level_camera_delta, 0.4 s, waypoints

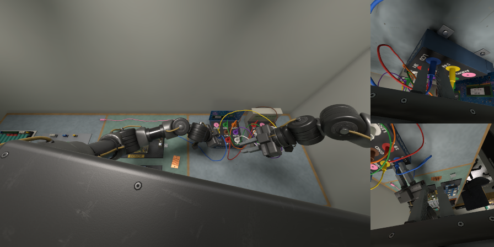R 245 544 195, -64 77 0, 0 0 -100, 21. L 181 691 300, 61 77 19, -31 0 95, 18. Base. Head 12 60. Camera 758, 0 87 50, 100 0 0

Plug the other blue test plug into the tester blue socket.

R500500500 L495493499500500500509 B500500500
